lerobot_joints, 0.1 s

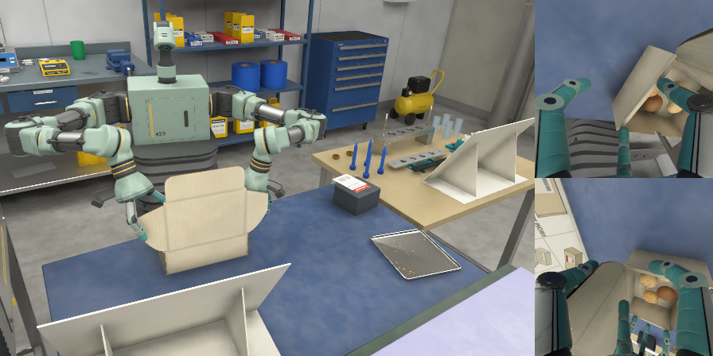R joints 96 35 -86 95 -120 83 60, 613 -113 139, 39 29 -88, -87 42 -25, 79, tips 0 -48 147, 41 24 146, -41 24 146. L joints 88 41 -81 98 -115 103 1, 520 162 84, 2 -26 -97, 92 -38 12, 104, tips 0 60 147, 52 -30 147, -52 -30 147. Torso joints 292. Base. Camera 1521 -115 764, -83 28 -47, 30 95 4
{"right_j1.pos": 96.1, "right_j2.pos": 35.3, "right_j3.pos": -86.4, "right_j4.pos": 94.5, "right_j5.pos": -120.1, "right_j6.pos": 83.1, "right_j7.pos": 59.9, "right_grip.pos": 56, "right_thumb_x.pos": 0.0, "right_thumb_y.pos": -48.0, "right_thumb_z.pos": 146.6, "right_index_x.pos": 41.0, "right_index_y.pos": 23.9, "right_index_z.pos": 146.5, "right_middle_x.pos": -41.3, "right_middle_y.pos": 23.7, "right_middle_z.pos": 146.3, "left_j1.pos": 88.4, "left_j2.pos": 41.3, "left_j3.pos": -80.6, "left_j4.pos": 97.5, "left_j5.pos": -114.8, "left_j6.pos": 102.7, "left_j7.pos": 0.9, "left_grip.pos": 73, "left_thumb_x.pos": 0.0, "left_thumb_y.pos": 59.8, "left_thumb_z.pos": 146.7, "left_index_x.pos": 51.8, "left_index_y.pos": -30.1, "left_index_z.pos": 147.1, "left_middle_x.pos": -52.1, "left_middle_y.pos": -29.8, "left_middle_z.pos": 146.6, "t1.pos": 291.9, "forward.pos": 0.0, "left.pos": 0.0, "turn_left.pos": 0.0}

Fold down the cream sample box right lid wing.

{"right_j1.pos": 97.7, "right_j2.pos": 31.7, "right_j3.pos": -88.4, "right_j4.pos": 98.6, "right_j5.pos": -131.3, "right_j6.pos": 89.2, "right_j7.pos": 83.7, "right_grip.pos": 56, "right_thumb_x.pos": 0.0, "right_thumb_y.pos": -48.0, "right_thumb_z.pos": 146.6, "right_index_x.pos": 41.5, "right_index_y.pos": 24.5, "right_index_z.pos": 146.5, "right_middle_x.pos": -41.1, "right_middle_y.pos": 24.3, "right_middle_z.pos": 146.3, "left_j1.pos": 88.0, "left_j2.pos": 40.6, "left_j3.pos": -81.7, "left_j4.pos": 97.0, "left_j5.pos": -115.6, "left_j6.pos": 103.0, "left_j7.pos": 1.1, "left_grip.pos": 74, "left_thumb_x.pos": 0.0, "left_thumb_y.pos": 60.7, "left_thumb_z.pos": 146.8, "left_index_x.pos": 52.0, "left_index_y.pos": -30.4, "left_index_z.pos": 147.0, "left_middle_x.pos": -50.1, "left_middle_y.pos": -32.6, "left_middle_z.pos": 147.1, "t1.pos": 291.6, "forward.pos": 0.1, "left.pos": -0.2, "turn_left.pos": 0.0}
